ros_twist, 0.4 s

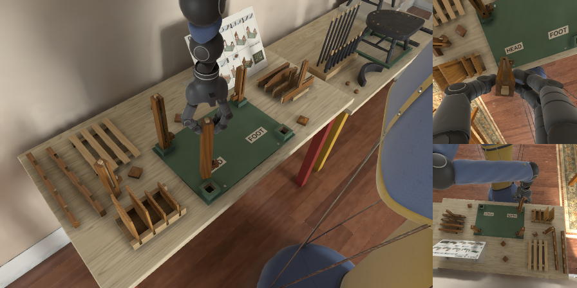R 580 -3 1063, 0 0 -100, -71 -71 0, 26, tips 0 -25 176, 15 24 177, -15 23 178. Base. Camera 317 528 1694, 26 -59 -77, -91 -42 2

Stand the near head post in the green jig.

twist: {linear: {x: -0.052, y: 0.067, z: -0.021}, angular: {x: -0.01, y: 0.01, z: 0.63}}
gripper: {position: 0.011}
thumb: {thumb_x: 0.000, thumb_y: 0.000, thumb_z: 0.000}
index: {index_x: 0.000, index_y: 0.000, index_z: 0.000}
middle: {middle_x: 0.000, middle_y: 0.000, middle_z: 0.000}
cmd_vel: {linear: {x: 0.000, y: 0.000}, angular: {z: 0.000}}
